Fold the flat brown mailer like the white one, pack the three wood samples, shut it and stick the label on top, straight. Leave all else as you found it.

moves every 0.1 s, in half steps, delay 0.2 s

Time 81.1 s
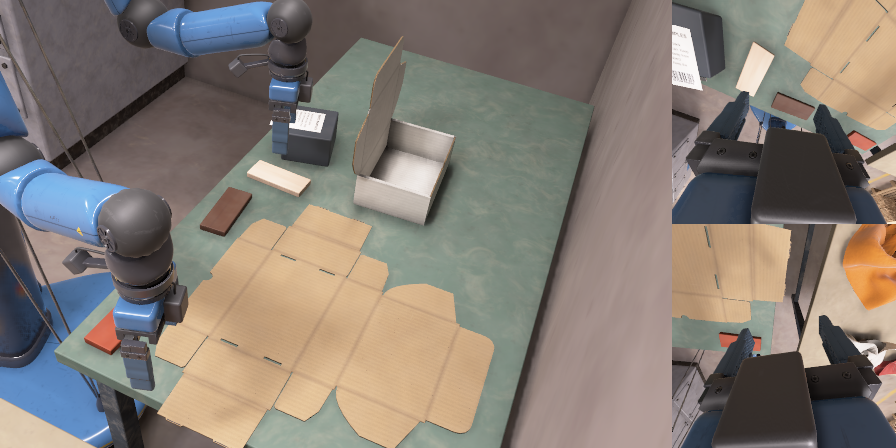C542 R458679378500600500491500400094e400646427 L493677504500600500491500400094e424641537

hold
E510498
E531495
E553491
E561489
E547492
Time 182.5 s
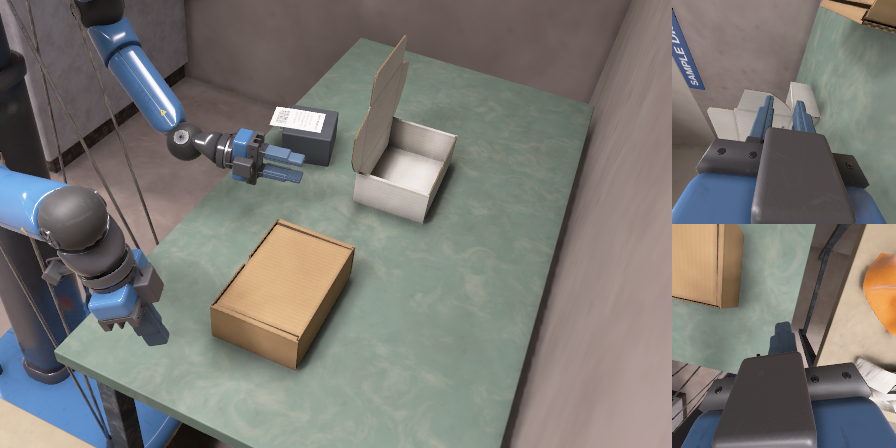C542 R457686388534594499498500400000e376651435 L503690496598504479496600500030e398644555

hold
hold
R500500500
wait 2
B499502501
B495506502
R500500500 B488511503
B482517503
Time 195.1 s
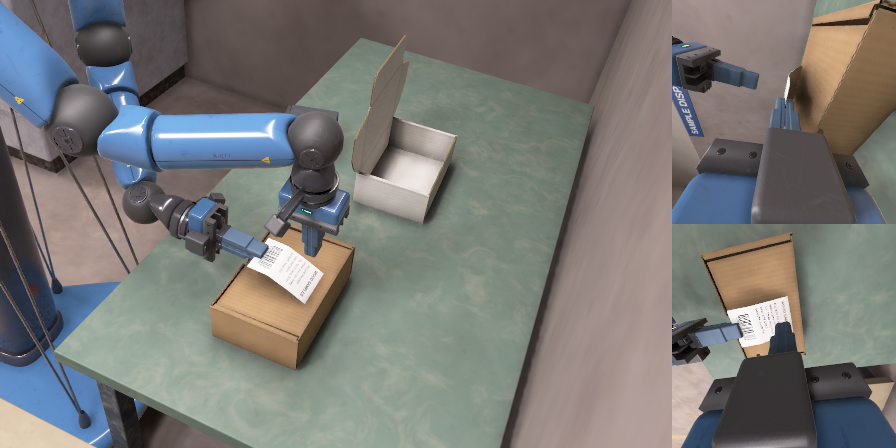C542 R509681432506599513592500461000e427628434 L490693439592506461494600502000e407650526

R496560495 L494518502
R497548499 L496510501
R500532500
R501522502 L501500502
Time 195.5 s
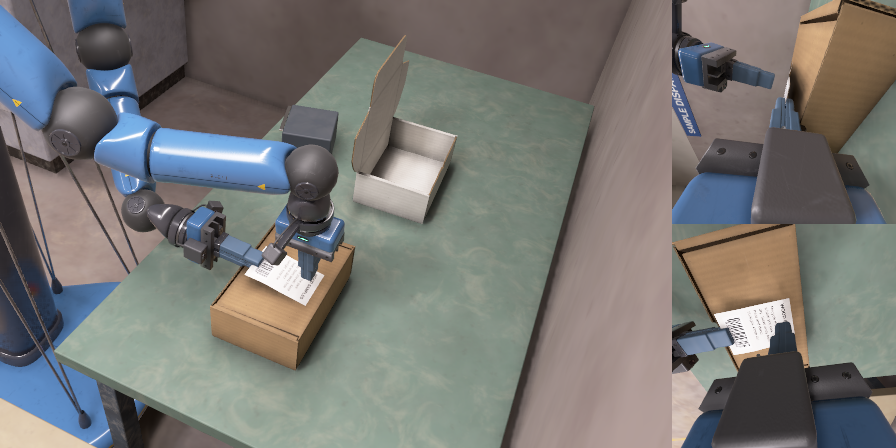C542 R508694431505599513592500461000e426629434 L489697439592507461494600503000e408649524

R498520501
R500516500
R500512500
R500510500
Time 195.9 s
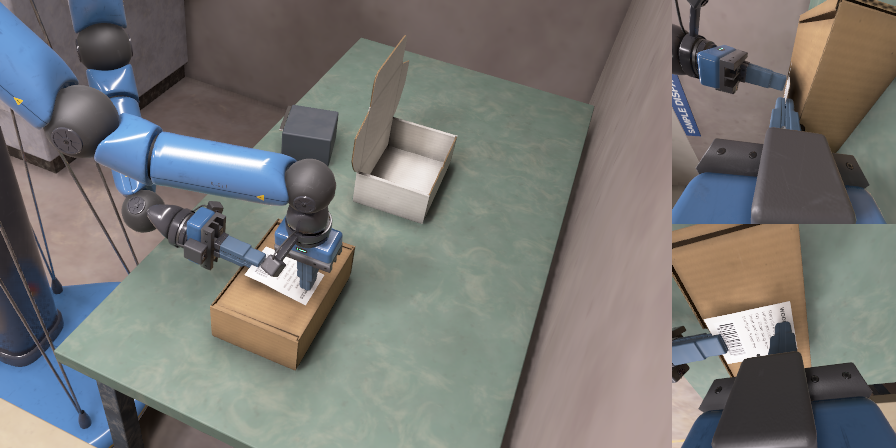C542 R508700431505599513592500461000e427628434 L489697439592507461494600502000e408649523

R500512500
hold
R500512500
hold
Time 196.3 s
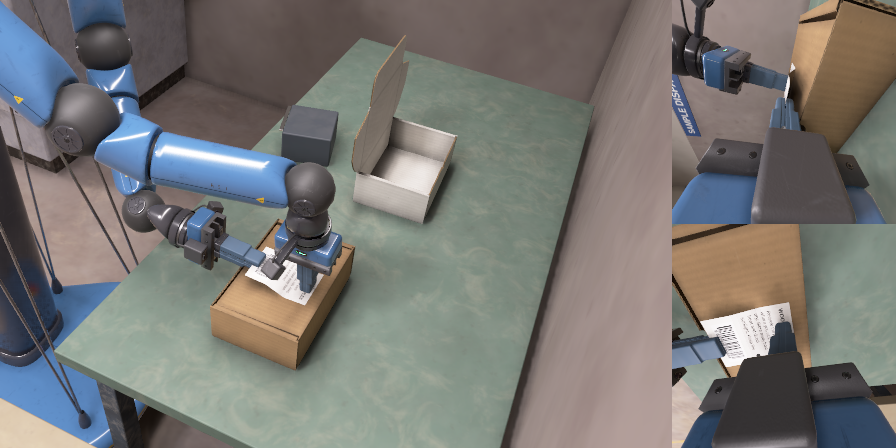C542 R508701431506599513592500461000e427628433 L489697439592507461494600503000e408649523

hold
L502500499
hold
hold
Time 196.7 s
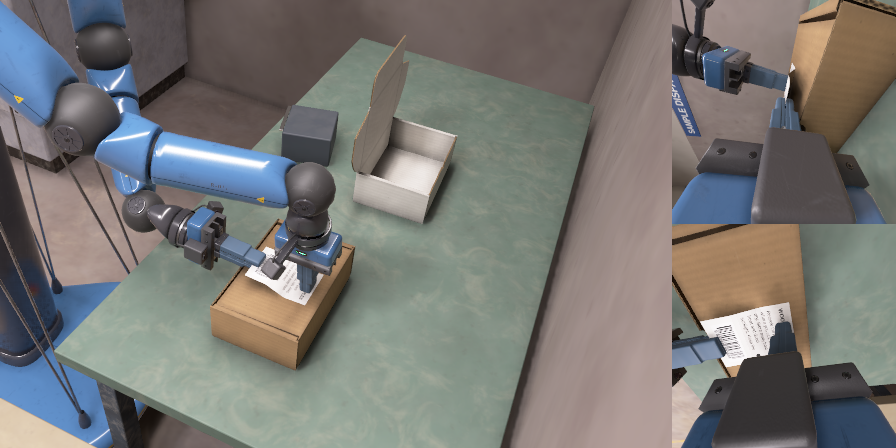C542 R508701431506599513592500461000e428628433 L489697439592507461494600503000e408649523

hold
L502502499500500500510
L502502499500500500509
hold
hold
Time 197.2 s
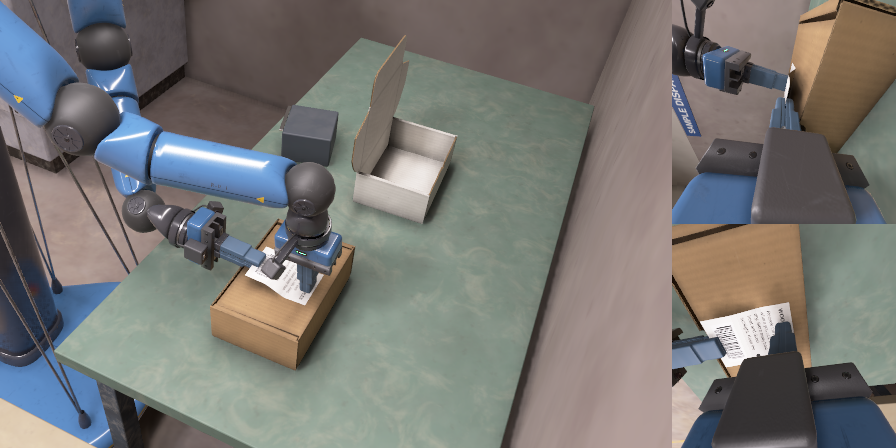C542 R508701431506599512592500461000e428628433 L489697439592507461494600503000e408649523

hold
hold
hold
hold
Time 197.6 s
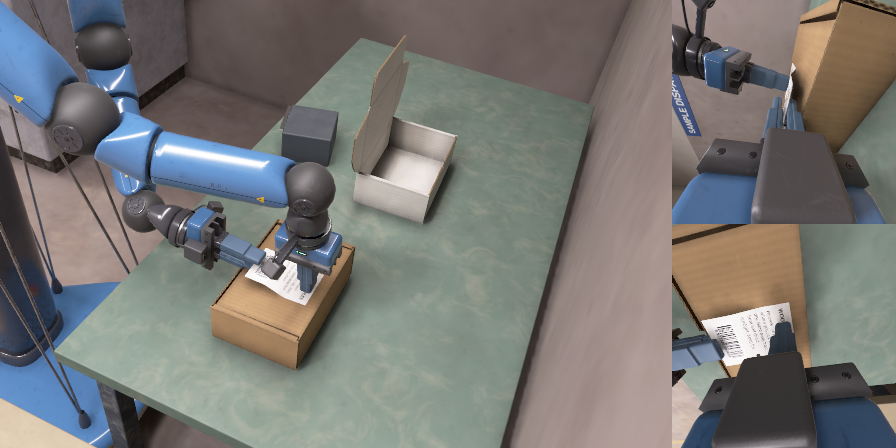C542 R509701431506599512592500461000e428628433 L489697439592506461494600502008e408649523

hold
hold
L495502504
L475500512
L456502519
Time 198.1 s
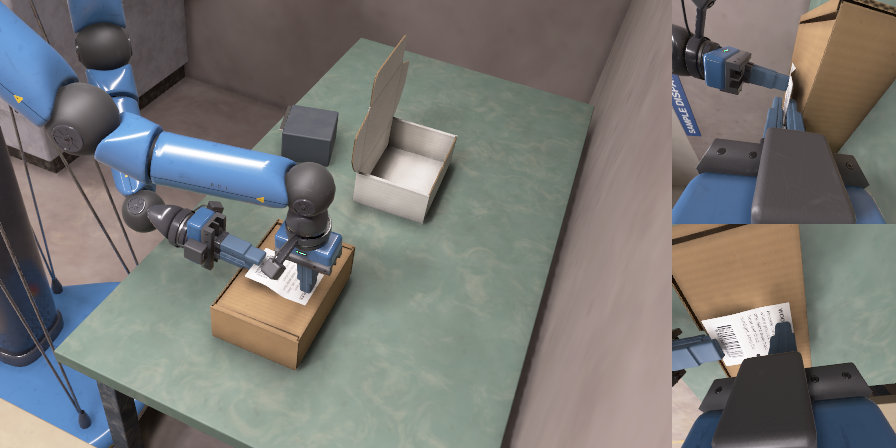C542 R509701431506599512592500461000e428628433 L489697439592506461494600502008e408649523

L452506522
L461516517
L481538506
R494512502 L500548500
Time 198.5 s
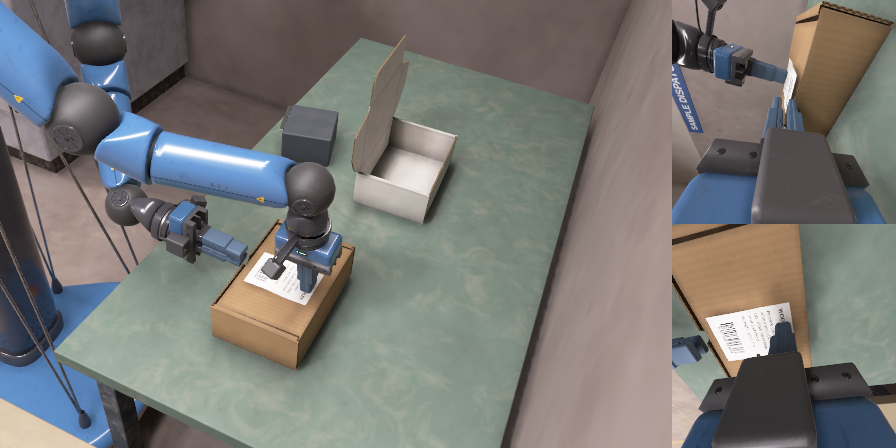C542 R509701431506599512592499461000e428628433 L479698443592507461494600503008e404651529

R483512507 L515532493
R472512511 L518516492501500502500
R467512515
R465512515
